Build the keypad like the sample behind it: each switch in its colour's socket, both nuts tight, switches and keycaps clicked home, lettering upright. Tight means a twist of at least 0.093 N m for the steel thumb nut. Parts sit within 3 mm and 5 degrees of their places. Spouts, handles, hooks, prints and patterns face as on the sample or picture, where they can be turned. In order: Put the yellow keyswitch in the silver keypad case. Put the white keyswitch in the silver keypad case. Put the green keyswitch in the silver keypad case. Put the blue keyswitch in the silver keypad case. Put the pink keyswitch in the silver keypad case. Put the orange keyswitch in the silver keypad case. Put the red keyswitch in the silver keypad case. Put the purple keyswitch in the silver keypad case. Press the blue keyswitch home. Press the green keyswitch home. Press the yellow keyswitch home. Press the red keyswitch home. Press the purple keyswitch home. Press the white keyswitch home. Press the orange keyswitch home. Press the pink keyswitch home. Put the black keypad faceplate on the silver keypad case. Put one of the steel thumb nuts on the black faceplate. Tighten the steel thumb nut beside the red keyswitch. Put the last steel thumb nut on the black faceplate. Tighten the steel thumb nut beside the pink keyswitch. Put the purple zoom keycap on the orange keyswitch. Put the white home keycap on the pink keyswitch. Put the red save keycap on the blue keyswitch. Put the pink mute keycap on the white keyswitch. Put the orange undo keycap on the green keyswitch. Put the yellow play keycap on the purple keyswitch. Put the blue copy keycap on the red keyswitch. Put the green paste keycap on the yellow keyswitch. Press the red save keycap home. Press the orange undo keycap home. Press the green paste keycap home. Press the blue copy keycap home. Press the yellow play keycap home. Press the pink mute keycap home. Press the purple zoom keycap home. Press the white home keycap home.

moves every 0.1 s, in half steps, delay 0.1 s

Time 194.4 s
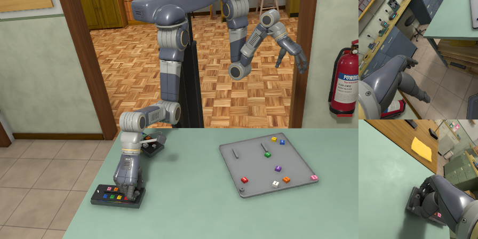C534 R440685426500600500492500400010t518530606i517565608m507544574r490541565l479538558e462666517 L602658569500600500427500569096t515512623i521394624m504394625r487393622l472396602e553673610

R498502502500458500500
R500502502500482500500l500501501
R500502502
hold
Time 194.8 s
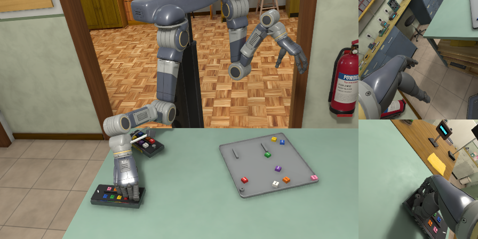C534 R440686426500600500519500402010t518530606i517565608m507543574r490540566l479539559e459665515 L602658569500600500427500569096t515512623i521394624m504394625r487393622l472396602e553673610

hold
Rt500504500i501495499
Rt500505501i501495500
Ri501495500
Rt500502500i501495500
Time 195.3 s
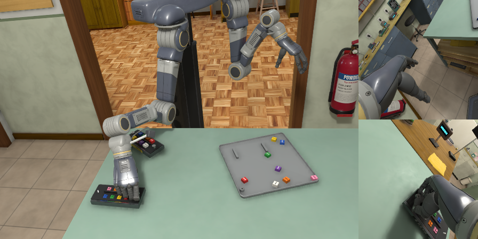C534 R439686426500600500519500402004t518533607i518560608m507544574r490540566l478539560e459665515 L602658569500600500427500569096t515512623i521394624m504394625r487393622l472396602e553673610

Rt500498499i500499499
Rt500500498i500497498m500500499r500500499l500500499
Rt500503497i500496497m500500497r500500497l501500497
R500498504t500505498i501495497
R500498504500502500500m500500497r500500497
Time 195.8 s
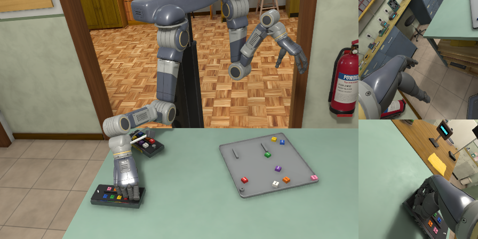C534 R439686426500600500519500402003t518533605i518559607m507544573r490540564l479539558e459665515 L602658569500600500427500569096t515512623i521394624m504394625r487393622l472396602e553673610

R500498504500510500500t500505498i501493497m500500497r500500497l501500498
R500498504500522500500m500500497l501500498
R500498504500550500500m500500497r500500497l500500498e517512519
R500498506500578500500t501505498m500500497r500500497l500500498
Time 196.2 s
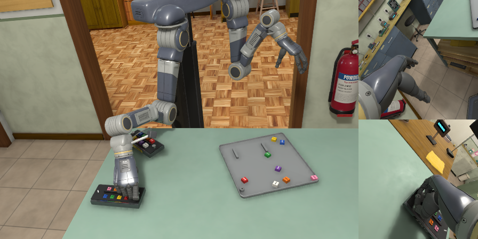C534 R439686426500600500505500400003t517534606i518559608m507544569r490540561l479539555e462666517 L602658569500600500427500569096t515512623i521394624m504394625r487393622l472396602e553673610

R500498506500594500500m500500497l500500498
R500498506500600500500
R500500506500600500500m500500497r500501498l500501498
R500500506500600500500
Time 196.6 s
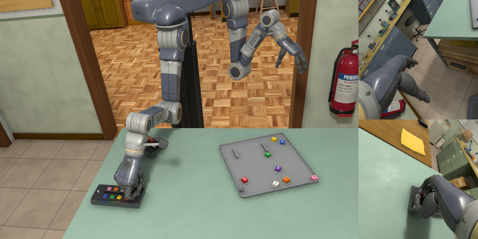C534 R439686426501600500439501421003t518534606i518559608m507544566r490540558l479539553e468667516 L602658569500600500427500569096t515512623i521394624m504394625r487393622l472396602e553673610

R500498506500602502500
R500498504500602502500m500501499r500501499l500501499e511466433
R502498504500602500500
R502498504500600500500
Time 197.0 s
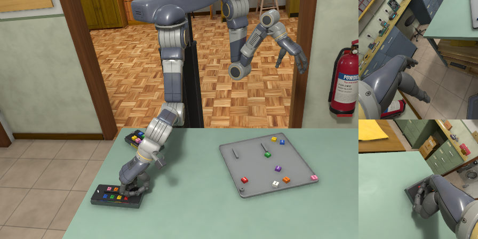C534 R440686427500600500401500486003t518534606i518559608m507544563r490541557l478541551e472660502 L602658569500600500427500569096t515512623i521394624m504394625r487393622l472396602e553673610

R502498504500596500500m500501499r499502499l500501500
R502498504500588500500
R502498504500562500500
R500498504500534500500
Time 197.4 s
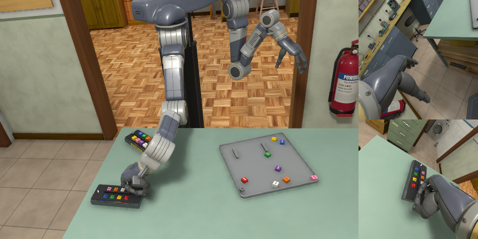C534 R440686427500600500417500556004t518534606i518559608m507545562r490543556l478542551e475648488 L602658569500600500427500569096t515512623i521394624m504394625r487393622l472396602e553673610

R500498504500514500500
hold
hold
R500496504t500504498i501495497
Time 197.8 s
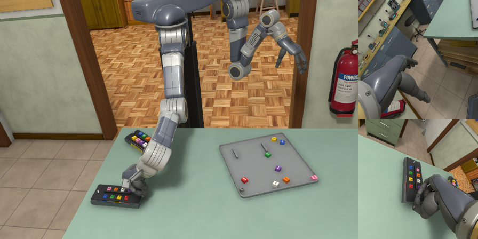C534 R440686427500600500421499561004t518533606i518558608m507545562r490543556l478542551e475646486 L602658569500600500427500568096t515512623i521394624m504394625r487393622l472396602e553673610

R500494504498494500500t500501499i500498499
R500494502498476500500t500499500i500501500
R500492502500454500500t500497500i500503500
R498494500500428500500t500496501i500504500
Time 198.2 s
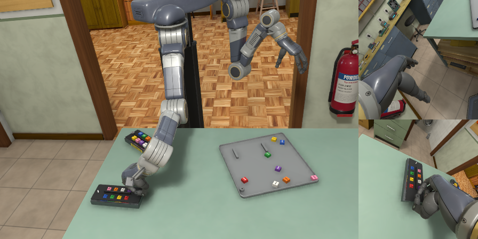C534 R440685427500600500411500546005t518532606i518559608m507545562r490543556l478542551e475651490 L602658569500600500427500569096t515512623i521394624m504394625r487393622l472396602e553673610

R498498500500410500500t499497500i499505500m500499502r500499501l500499501
R498500502500402500500m500498506r500499502l500500503e477558578
R498500502500400500500m500498507r500498506l500499504
R500498500500398498500m500499507r500499504l501498506
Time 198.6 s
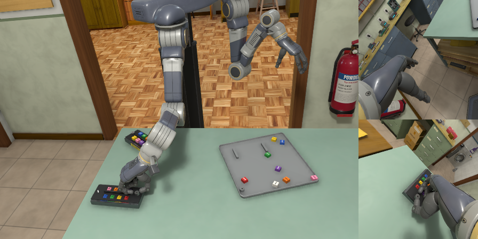C534 R440685426500600500403500475009t518530606i518564608m507543567r490541558l478541554e470663507 L602658569500600500427500569096t515512623i521394624m504394625r487393622l472396602e553673610

R500498500500398500500m500500506r501497504
R498498502498400500500r500498503l501500502
R498498502498400500500r500499503l500500502
R498498500500400500500m499500501
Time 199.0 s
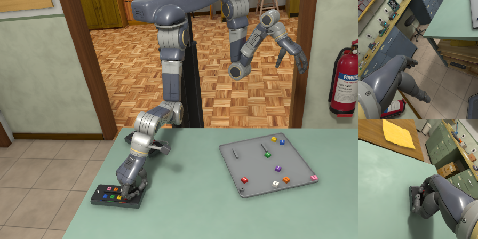C534 R440685426500600500449500414009t518530606i518564608m507543573r490539563l478540558e467668518 L602658569500600500427500569096t515512623i521394624m504394625r487393622l472396602e553673610

R498500500500402500500
R498500500500414498500m500500501r500501501l501499501e459488493
R498502502500430498500r500501501
R498502502500456500500r500501501
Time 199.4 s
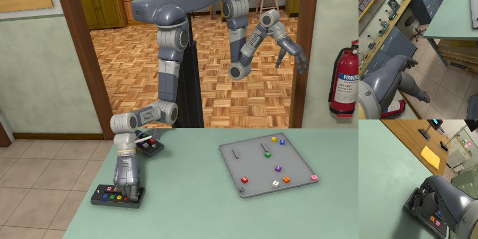C534 R439686426500600500511500401009t518530606i517564608m506543574r490540565l479539560e460665516 L602658569500600500427500569096t515512623i521394624m504394625r487393622l472396602e553673610

R500502502500482500500
Rr500500501
hold
hold
Rt500504500i501496500
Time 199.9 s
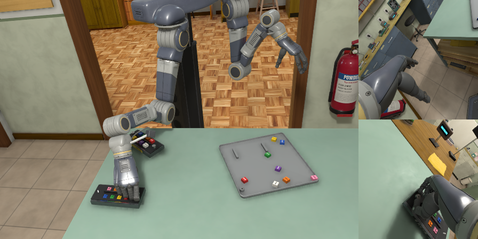C534 R439686426500600500519500402009t518530606i517564608m507543574r490540566l479539560e459665516 L602658569500600500427500569096t515512623i521394624m504394625r487393622l472396602e553673610

Rt500505500i501495500
Ri501495500
Ri500495500
Rt500497500i500497500
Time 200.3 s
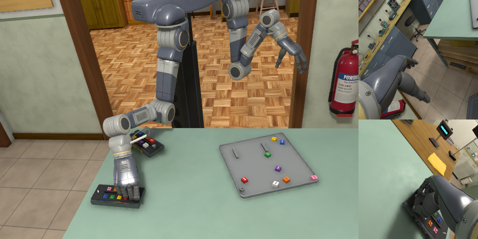C534 R439686426500600500519500402003t517533607i518559609m507543574r490540566l479539560e459665516 L602658569500600500427500569096t515512623i521394624m504394625r487393622l472396602e553673610

Rt500499499i500498498l500500499
Rt501502498i501496497m500500497r500501498l500500498
Rt501505497i501495496r500500497l501500497
Rm500500497
R500498504498510500500t500505498i501494498m500500497r500500497l501501497
